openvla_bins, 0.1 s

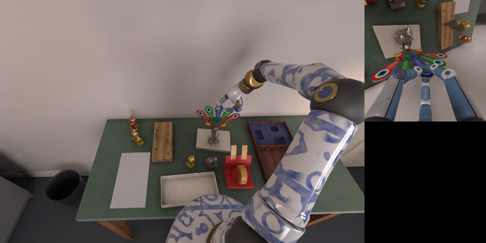R 174 -61 828, -48 48 74, -66 -75 6, 0, tips 0 -6 145, 6 2 146, -9 6 146. Base. Head -2 50. Camera 826, 0 -65 -76

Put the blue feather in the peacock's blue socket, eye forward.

128 127 126 128 128 128 14 128 125 130 133 130 132 124 130 132 128 128 128 128 128
